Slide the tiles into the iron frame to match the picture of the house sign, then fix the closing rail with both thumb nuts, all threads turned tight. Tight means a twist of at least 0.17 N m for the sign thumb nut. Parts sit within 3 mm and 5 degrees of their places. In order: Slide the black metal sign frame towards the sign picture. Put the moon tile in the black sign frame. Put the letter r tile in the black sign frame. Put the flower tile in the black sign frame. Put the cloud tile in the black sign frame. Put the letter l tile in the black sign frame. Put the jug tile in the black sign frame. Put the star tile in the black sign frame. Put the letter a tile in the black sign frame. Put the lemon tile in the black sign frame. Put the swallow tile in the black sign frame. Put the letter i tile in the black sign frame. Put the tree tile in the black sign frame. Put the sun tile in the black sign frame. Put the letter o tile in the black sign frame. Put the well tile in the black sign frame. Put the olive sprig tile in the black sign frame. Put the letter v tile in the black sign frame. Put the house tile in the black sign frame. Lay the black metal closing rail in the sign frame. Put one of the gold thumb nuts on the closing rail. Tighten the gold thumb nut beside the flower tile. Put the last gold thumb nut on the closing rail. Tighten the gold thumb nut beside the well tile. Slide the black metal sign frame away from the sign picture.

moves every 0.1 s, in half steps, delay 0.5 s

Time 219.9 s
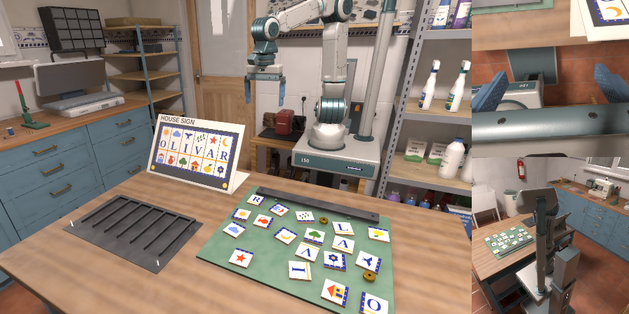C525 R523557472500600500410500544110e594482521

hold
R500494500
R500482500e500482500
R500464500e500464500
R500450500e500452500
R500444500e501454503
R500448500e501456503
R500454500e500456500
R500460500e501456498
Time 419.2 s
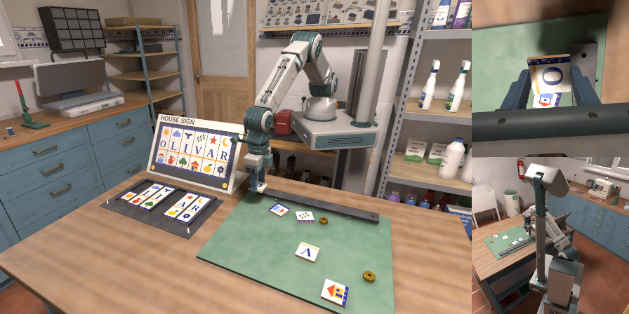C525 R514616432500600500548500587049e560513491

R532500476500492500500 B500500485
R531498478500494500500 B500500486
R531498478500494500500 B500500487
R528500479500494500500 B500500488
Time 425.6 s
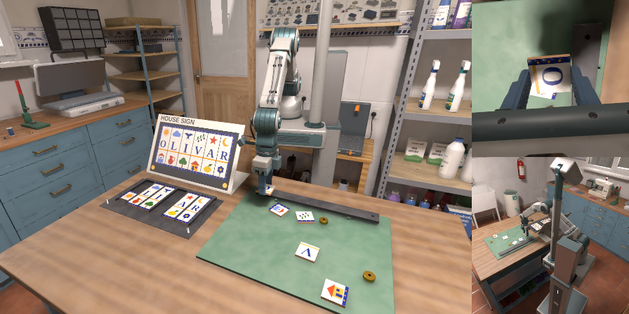C525 R520617428500600500545500589049e543509497

R485500509500504500500 B503500513
R484500508500504500500 B503500513
R484500508500506500500 B503500514
R483498510500506500500 B504500514
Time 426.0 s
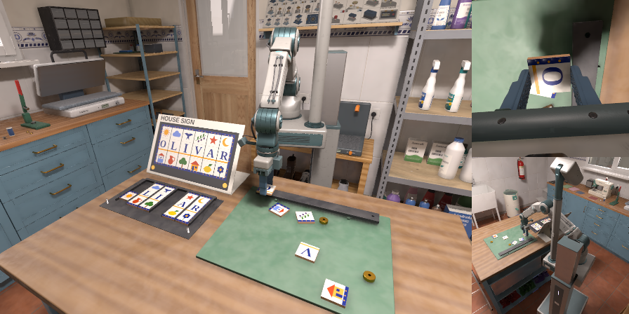C525 R521617427500600500544500590049e543509496

R481498509500506500500 B504500515
R478498510 B504500516
R478500510500506500500 B504500517
R478498510500506500500 B504500517
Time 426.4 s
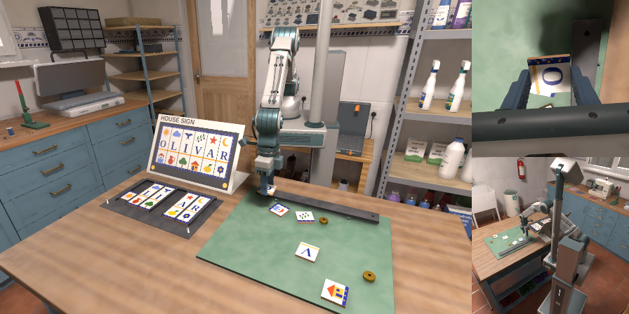C525 R522617427500600500544500590049e543508496

R476498512500506500500 B504500518
R475500513500506500500 B505500518
R475500513500508500500 B505500519
R475500513500508500500 B505500519
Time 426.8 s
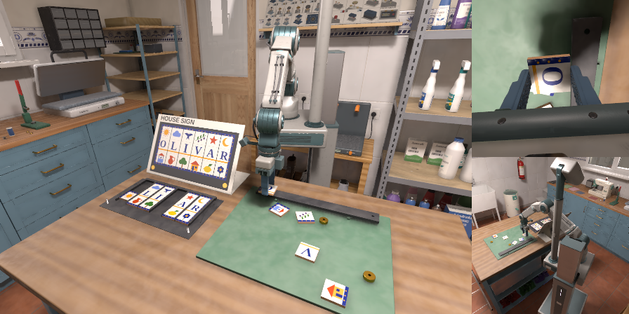C525 R522617427500600500543500590049e543508496

R473498513500508500500 B505500520
R473500513500506500500 B505500521
R470500514500508500500 B505500521
R470500516500508500500 B505500521
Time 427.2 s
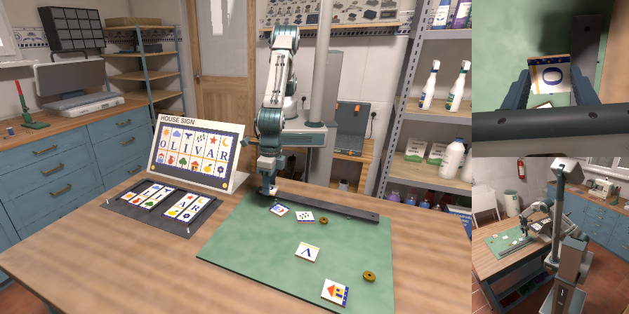C525 R523617427500600500543500590049e543507495

R470498516500508500500 B506500522
R467498517500508500500 B506500523
R468500515500508500500 B506500523
R467500517500508500500 B506500523
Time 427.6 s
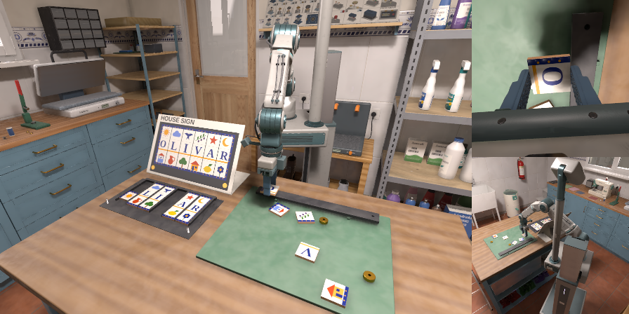C525 R524617427500600500543500591049e543506495

R467500517500510500500 B506500524
R467498517500510500500 B506500524
R467498517500510500500 B506500525
R464498518500508500500 B506500525
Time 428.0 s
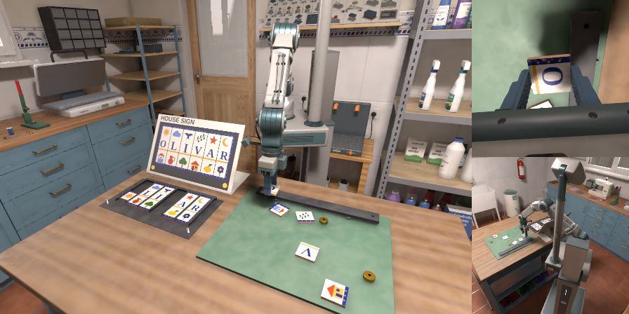C525 R524617427500600500542500591049e542505494

R463500517500510500500 B506500526
R462500519500510500500 B506500525
R462500519500510500500 B507500526
R462498519500510500500 B507500526
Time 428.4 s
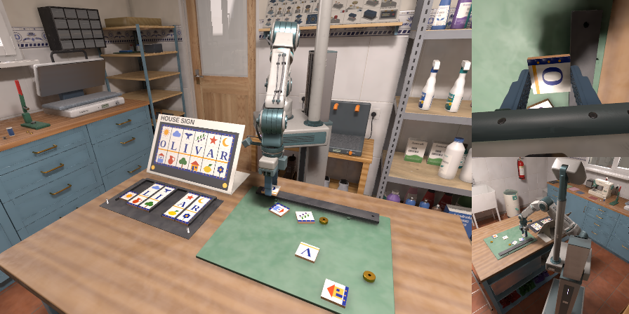C525 R525616427500600500542500591049e542504494

R462500519500510500500 B507500527
R462500519500510500500 B506500527
R462498519500510500500 B507500527
R460498518499510502500 B507500527
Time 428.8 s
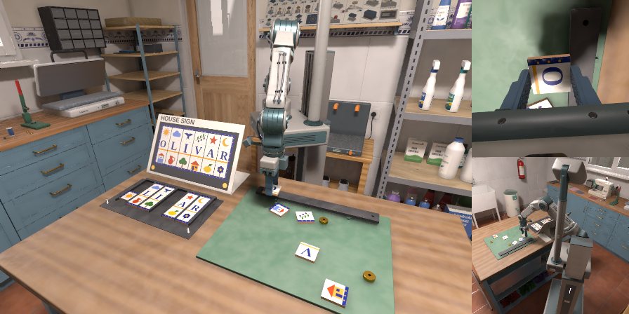C525 R525617427500600500542500591049e542503493

R460500518500510500500 B507500527
R460500518500510500500 B507500527
R459500520500512500500 B507500527
R459500520500512500500 B507500528
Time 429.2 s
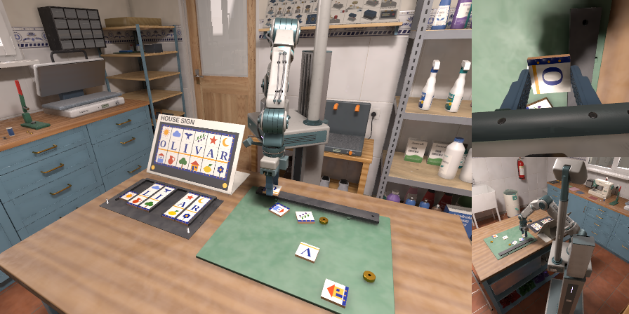C525 R525616427500600500541500591049e541502492

R459498520500510500500 B507500528
R460498518500510500500 B507500528
R457500519500510500500 B507500528
R457500519500512500500 B507500528
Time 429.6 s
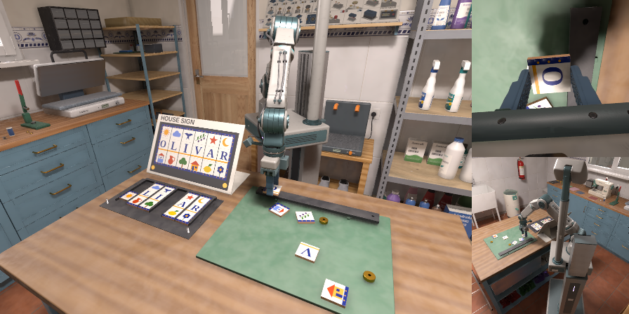C525 R525617427500600500542500591049e541500491

R457500519500512500500 B507500528
R458500522500512500500 B507500528
R457498521500510500500 B507500528
R457498519500510500500 B507500528
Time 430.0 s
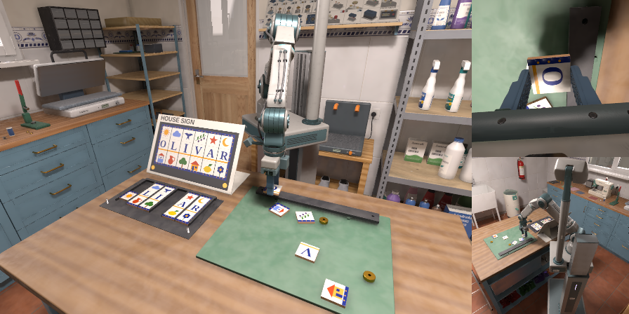C525 R526617427500600500541500591049e541499490

R457498519500512500500 B507500527
R457500519500512500500 B507500527
R457500519500510500500 B507500527
R459500520500510500500 B507500528
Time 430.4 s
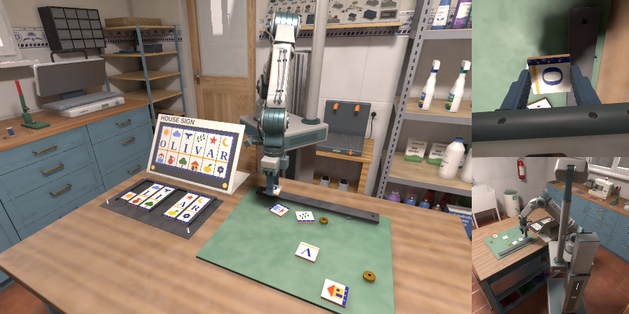C525 R526616427500600500541500591049e541497489

R462500519500510500500 B507500527
R460498518500512500500 B507500527
R457500519500512500500 B507500527
R458498517500510500500 B507500527
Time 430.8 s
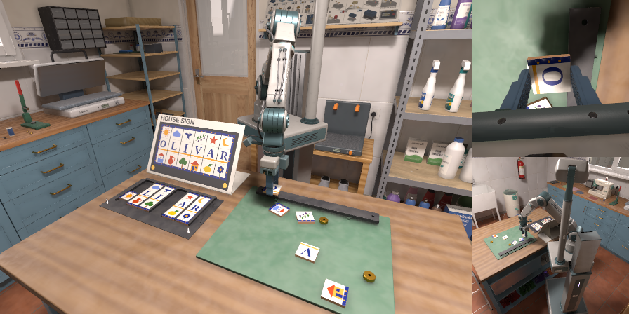C525 R525617427500600500541500591049e540496488

R460500518502510501500 B506500526
R460500518502510501500 B506500526
R459500520500510500500 B506500525
R460498518499510502500 B507500525
